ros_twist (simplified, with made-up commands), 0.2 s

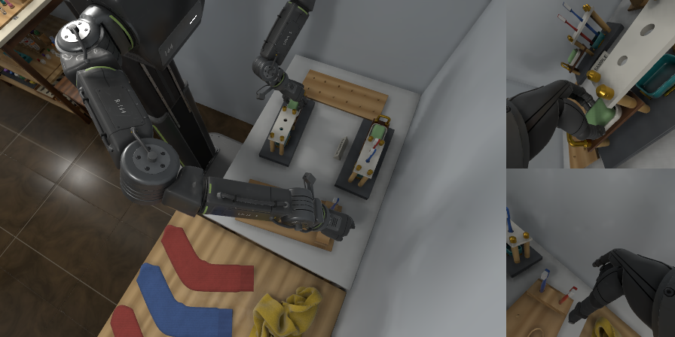R 671 -227 239, -3 18 -98, 99 15 0, 60, tips 12 -11 103, 13 89 104, 5 36 63, -8 34 55, -18 33 50. L 395 158 105, -1 23 -97, -100 -6 -1, 36, tips 13 -13 105, 20 -61 105, 5 -61 106, -8 -36 47, -19 -35 42. Base. Camera 613 -443 978, -25 32 -92, 88 46 -8

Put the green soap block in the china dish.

right_twist: {linear: {x: -0.003, y: 0.014, z: -0.034}, angular: {x: -0.40, y: -0.07, z: 0.00}}
right_gripper: {position: 0.060}
right_thumb: {thumb_x: 0.000, thumb_y: 0.000, thumb_z: 0.000}
right_index: {index_x: 0.000, index_y: 0.000, index_z: 0.000}
right_middle: {middle_x: 0.000, middle_y: 0.000, middle_z: 0.000}
right_ring: {ring_x: 0.000, ring_y: 0.000, ring_z: 0.000}
right_little: {little_x: 0.000, little_y: 0.000, little_z: 0.000}
left_twist: {linear: {x: 0.003, y: -0.003, z: 0.023}, angular: {x: 0.00, y: 0.00, z: 0.00}}
left_gripper: {position: 0.040}
left_thumb: {thumb_x: -0.001, thumb_y: 0.016, thumb_z: 0.001}
left_index: {index_x: 0.000, index_y: -0.012, index_z: 0.000}
left_middle: {middle_x: 0.000, middle_y: -0.011, middle_z: 0.000}
left_ring: {ring_x: 0.000, ring_y: 0.000, ring_z: 0.000}
left_little: {little_x: 0.000, little_y: 0.000, little_z: 0.000}
cmd_vel: {linear: {x: 0.000, y: 0.000}, angular: {z: 0.00}}
